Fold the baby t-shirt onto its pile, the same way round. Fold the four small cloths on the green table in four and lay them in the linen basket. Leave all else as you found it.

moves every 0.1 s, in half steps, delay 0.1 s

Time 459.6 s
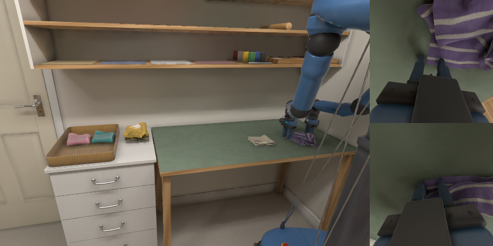C521 R728653592500600498487498401031e741575517 L684653583501600498532498405032e655579512

R500502500500500500490
R500502500500500500490
R502502500500500500505
R502502502500500500509
R500502500
hold
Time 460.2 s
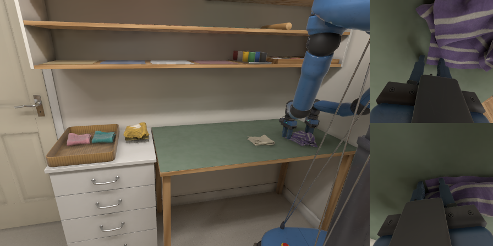C521 R728653592499600497487497401035e741575517 L684653583501600498532498405032e655579512

hold
L500502500500500500495
hold
hold
hold
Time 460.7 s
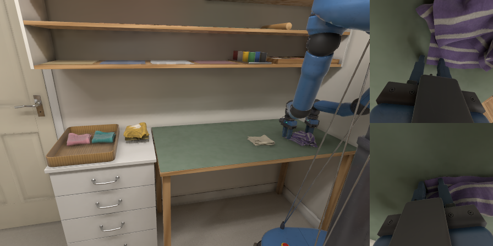C521 R728653592500600497487497401031e741575517 L684653583501600498531498405032e655579512

hold
R500502502500500500497
R500502500500500500494 L500502500500500500496
R500502498 L502502498
R499502496502500500490 L502502498500500500496
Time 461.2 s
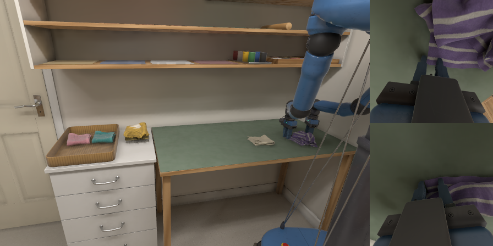C521 R728653592499600497487497401030e741575517 L685653583501600498531497405023e655579512

L501502496
R500502498500500500495 L501502496500500502496
R499502496 L501502496
R499504496500500500496 L501504496500500500496
R499502494
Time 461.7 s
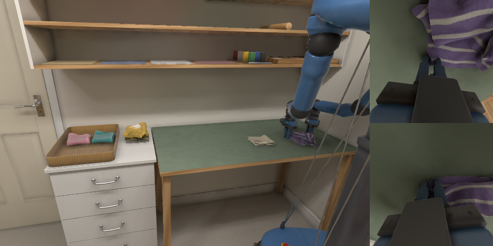C521 R728653590500600497487497401012e741576516 L685653582501600498531497405012e655579511

R499502496500500500497 L499504496500500500497
R499504494 L501504494
R499504496500500500497 L501504496500500500497
R499504494 L501504496
R499504496500500500504 L500504498500500500504
